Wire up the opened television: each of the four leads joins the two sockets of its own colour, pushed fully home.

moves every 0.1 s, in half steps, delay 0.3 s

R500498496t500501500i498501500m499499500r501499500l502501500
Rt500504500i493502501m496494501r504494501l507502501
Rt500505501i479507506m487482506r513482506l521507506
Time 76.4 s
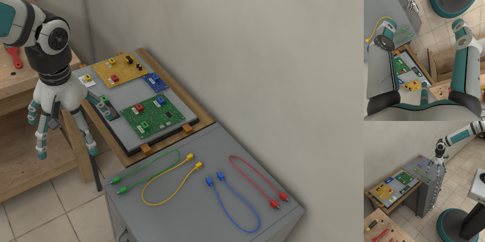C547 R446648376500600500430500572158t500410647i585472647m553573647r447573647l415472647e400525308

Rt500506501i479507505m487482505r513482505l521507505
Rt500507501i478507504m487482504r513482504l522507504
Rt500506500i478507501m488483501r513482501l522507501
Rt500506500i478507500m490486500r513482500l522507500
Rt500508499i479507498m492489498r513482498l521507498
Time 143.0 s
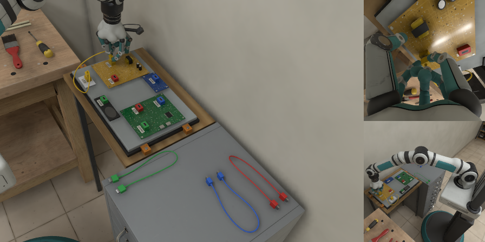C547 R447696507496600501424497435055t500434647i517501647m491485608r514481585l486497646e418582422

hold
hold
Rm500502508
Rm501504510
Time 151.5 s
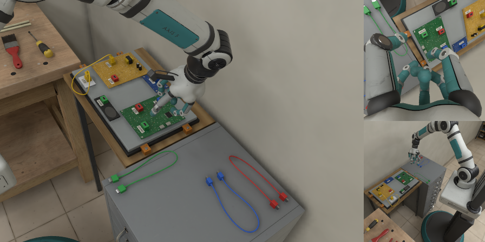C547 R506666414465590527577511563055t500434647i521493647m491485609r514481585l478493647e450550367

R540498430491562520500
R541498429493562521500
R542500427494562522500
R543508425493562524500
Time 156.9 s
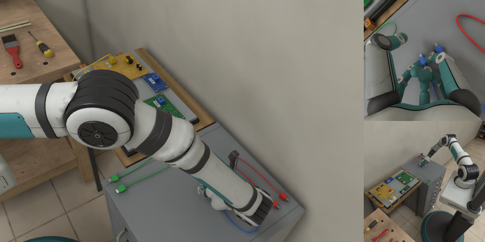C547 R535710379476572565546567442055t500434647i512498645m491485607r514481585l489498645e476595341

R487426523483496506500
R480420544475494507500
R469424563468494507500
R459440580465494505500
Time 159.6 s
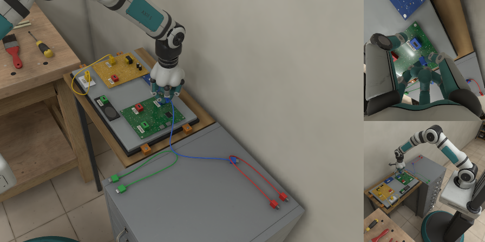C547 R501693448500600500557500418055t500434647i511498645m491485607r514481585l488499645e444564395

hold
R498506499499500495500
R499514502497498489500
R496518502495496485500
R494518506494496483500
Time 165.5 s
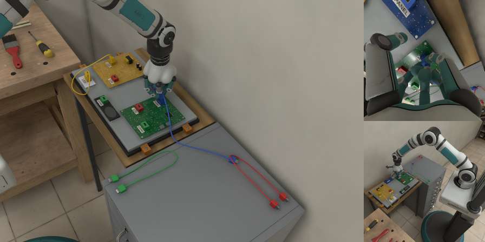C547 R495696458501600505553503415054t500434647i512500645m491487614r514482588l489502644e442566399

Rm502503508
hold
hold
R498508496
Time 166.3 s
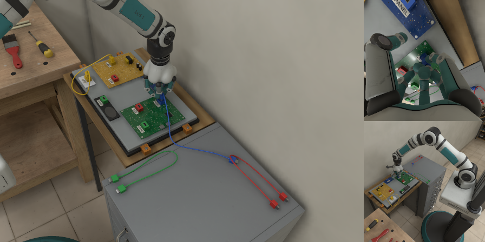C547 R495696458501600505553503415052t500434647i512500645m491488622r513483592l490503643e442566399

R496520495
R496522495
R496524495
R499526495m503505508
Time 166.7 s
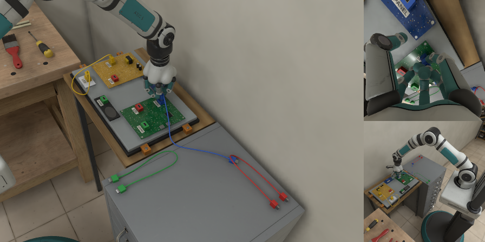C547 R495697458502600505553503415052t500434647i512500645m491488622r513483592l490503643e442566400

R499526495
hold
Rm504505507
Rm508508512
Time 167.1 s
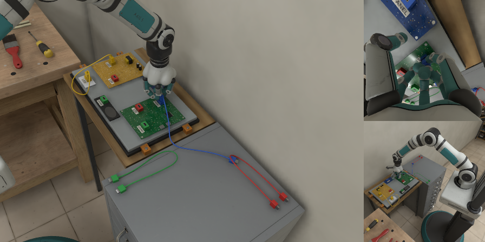C547 R495698458502600505553503415052t500434647i512500645m491488623r513483592l490503643e442567400

Rm511511514
Rm513511515
Rm504504505
Rm507507508
Rm510510511
Rm511511513
R498520496m512512514
R498518496500500500500m513512514
R498512496m513511514
R498506496
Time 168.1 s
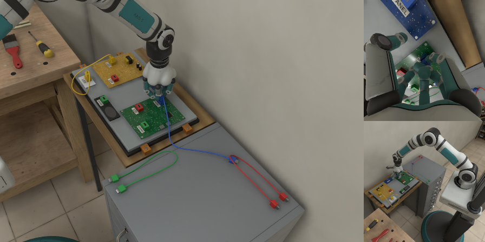C547 R495698458502600505553503415052t500434647i512500645m491489625r513483593l490503642e442567400

R498500496
R499494497m502504504
R499494497m503506505
hold
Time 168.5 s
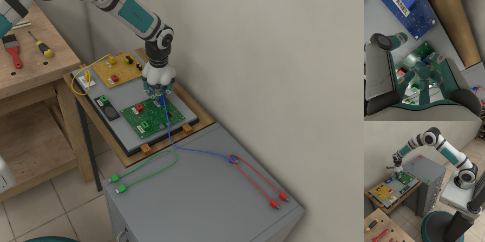C547 R494698458503600505553503415050t500434647i514500646m494490628r513483593l491503643e442566400

Rm502504503
Rm502503503
hold
hold
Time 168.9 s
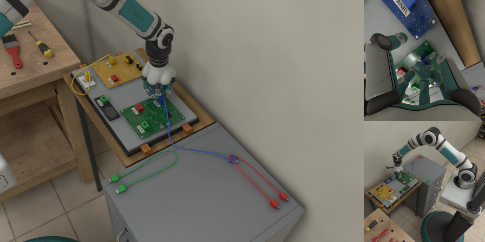C547 R494698458502600505553503415051t500434647i514500646m493490627r513483593l491502643e441566399

R499496497i509497500m496495490l491497501
Rm495493488
Ri509497500m495494488l491497500
Ri508497501m497496489l491496500
Ri502497501m497497490l492495502
Ri499497501m497497490l496495503
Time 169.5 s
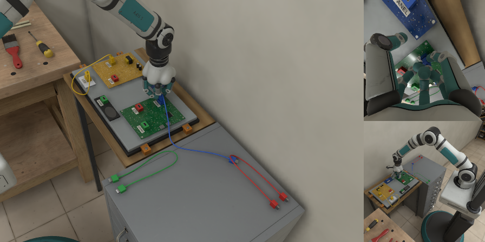C547 R494697458502600505553503415054t500434647i520498645m490486620r513482592l485500643e441565399

Rm497497490
Ri498498500m497497490l501498502
Rm497497490
Rm497497490
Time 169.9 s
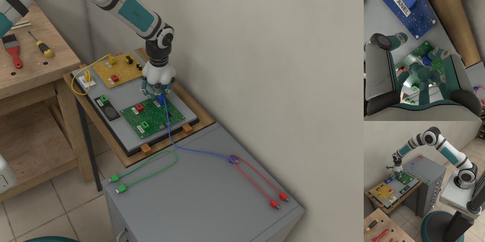C547 R494697458502600505553503415055t500434647i523494647m490485615r513482589l477495645e441566399

Rm497498489
hold
R500496496m497498489
R501480494m497497489
R504460493m497497488
R506444490501496498500
R509440484501490498500
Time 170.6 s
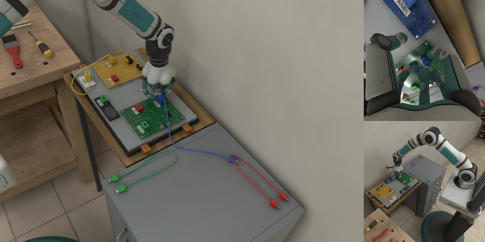C547 R494697457502600505553503415055t500434647i522493647m491485611r514482587l478494647e441565399

R512444479499468495500m496498488
R517450475497444489500
R521460471495432485500
R524466465493430484500
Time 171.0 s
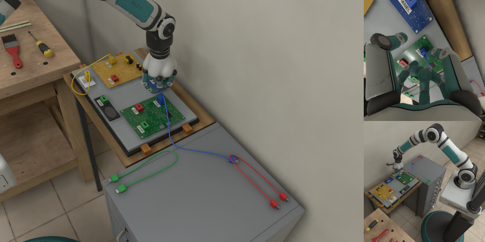C547 R496685455503600506559503419055t500434647i522493647m491485609r514481586l478494647e439557394

R525476464491428488500m497498488
R525482464488428489500
R524486465486428488500
R523488464486428488500
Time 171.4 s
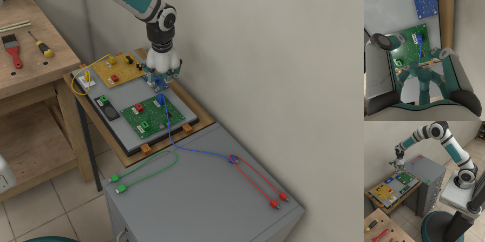C547 R501677449511599505590492458055t500434647i522493647m490485609r514481585l478493647e437551389

R522492466485428489500m497497488
R523494467484428491500
R523496467482428492500
R523496467482428492500
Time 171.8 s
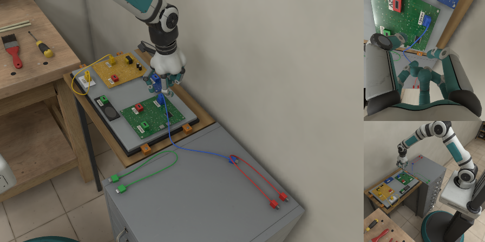C547 R507675442518598503598482512055t500434647i522493647m491485608r514481585l478494647e437548386

R521496468482428492500
R521496468479430493500
R521496468479430493500
R522496469479428493500
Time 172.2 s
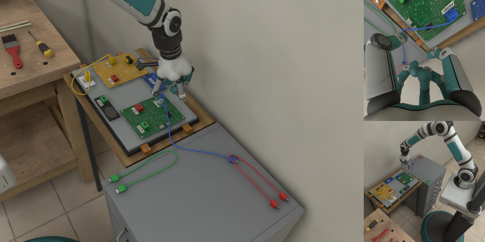C547 R512674435523597501575482564055t500434647i522493647m491485608r514481585l478493647e437547383

R522496469476428493500
R521498468475430495500
R522498466475432495500
R522496466475430495500
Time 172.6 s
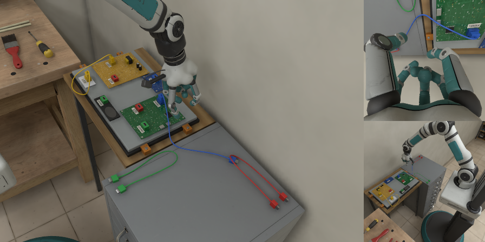C547 R517673428528596499530492595055t500434647i522493647m491485608r514481585l478493647e438546381

R523496467475430495500
R524496465473432494500
R524498465472432496500
R525500464471432498500
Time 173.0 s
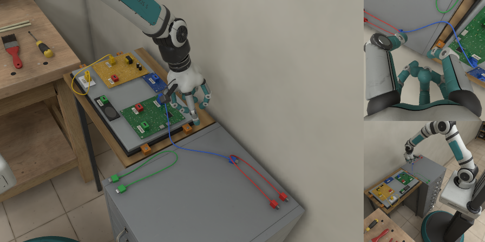C547 R522673422533595497478511597055t500434647i522493647m491485608r514481585l478493647e439546379

R527502460470432497500
R527504460470434497500
R529510461470438499500
R527516465472444500500
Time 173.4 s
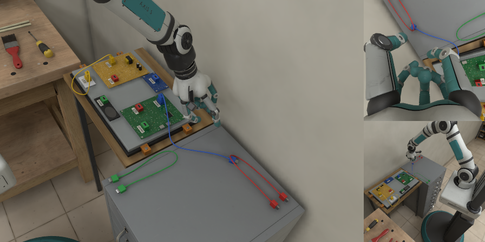C547 R528673414537593495434530569055t500434647i522493647m491485608r514481585l478493647e441546376

R519522474479458500500
R510520487487472502500
R503512495493486501500
hold
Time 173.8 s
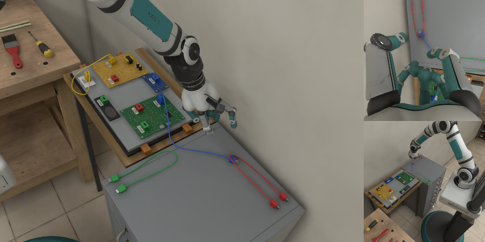C547 R534676406540591493412540526055t500434647i522493647m491485608r514481585l478493647e445549374

hold
hold
hold
hold
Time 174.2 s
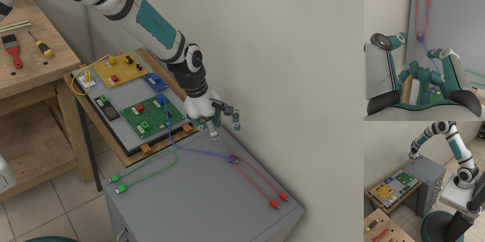C547 R535679405540591493410541516055t500434647i522493647m491485608r514481585l478493647e446550375

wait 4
R507482492501506498500
R520468481501512494500
R542470462500524491500
R564484444500536488500
R576502435497544485500
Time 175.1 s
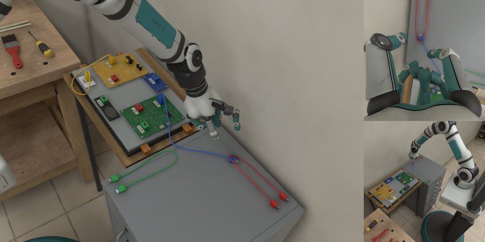C547 R536676405541591492411542519055t500434647i522493647m491485608r514481585l478493647e446549374

R579514434496548484500
R572534438494550483500
R565552443493548480500
R556570451492544477500
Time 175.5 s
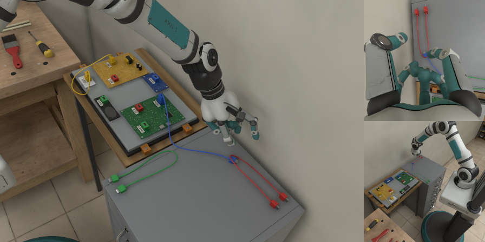C547 R551674392545587479424550542055t500434647i522493647m491485608r514481585l478493647e453556373

R547580458492538477500
R536578465495530481500
R525566473496522484500
R516550479497514489500
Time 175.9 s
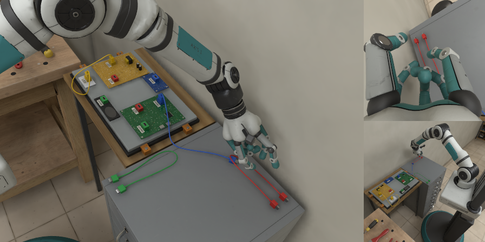C547 R565687380546579459450561561055t500434647i522493647m491485608r514481585l478493647e464576375

R511534488499506495500
R506516494499502497500
hold
hold
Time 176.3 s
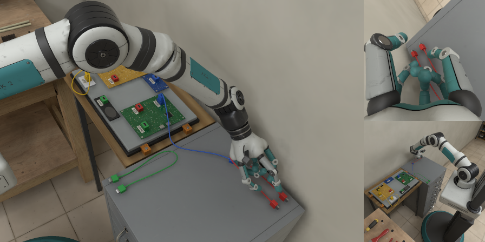C547 R570700374546573450466567566055t500434647i522493647m491485608r514481585l478493647e469590376

hold
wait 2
R501504494
R507510488500496500500
R512518479501492498500
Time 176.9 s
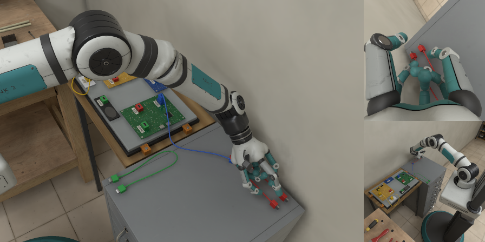C547 R571701374547572449467567566055t500434647i522493647m491485608r514481585l478493647e469591376

R517522475502490497500
R517526475504492498500
R516524479503494499500
R513518485
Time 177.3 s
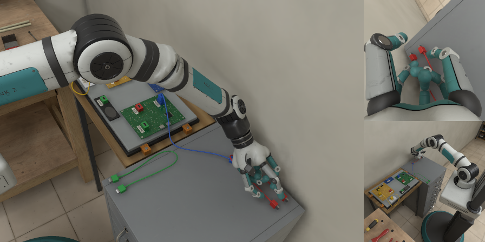C547 R574705370550572452464567565055t500434647i522493647m491485608r514481585l478493647e470593373

R508512491
R502504497
hold
hold
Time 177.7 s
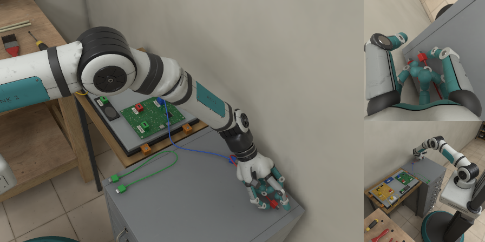C547 R577710367551573454463567564055t500434647i522493647m491485608r514481585l478493647e472597371

hold
R498498499
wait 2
Ri491503500l510503499
Ri488504497l513504496
Ri487504495l514504495
Ri485505493l515504493
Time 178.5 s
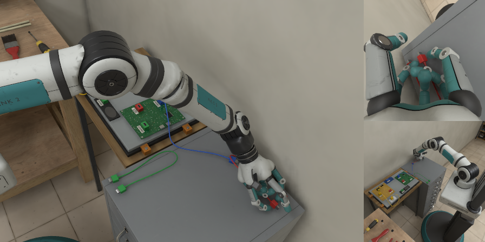C547 R577710367551573454463567564055t500434647i521493647m491485608r514481585l478494647e472598371

Ri485505492l515504492
Ri485504491l515503491
Ri485503491l515502491
hold
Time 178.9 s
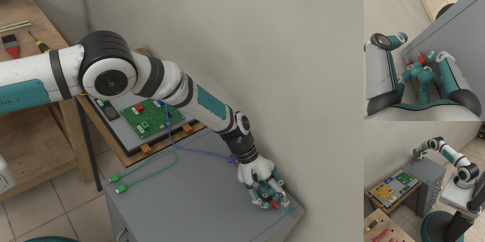C547 R577710367551573454463567564055t500434647i512497645m491485608r514481585l489498645e472598371

hold
R495482501501502498500
R491464504501506498500
R489442507505516496500
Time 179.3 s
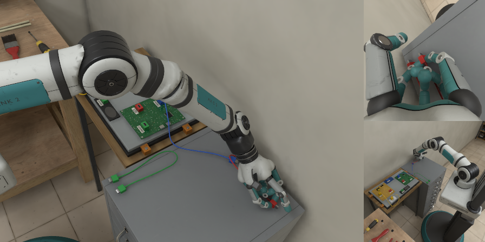C547 R577710367551573454463567564055t500434647i512498645m491485608r514481585l489498645e472598371

R482432511508528493500
R469424519511540488500
R448428526514550487500
R435442534515554486500
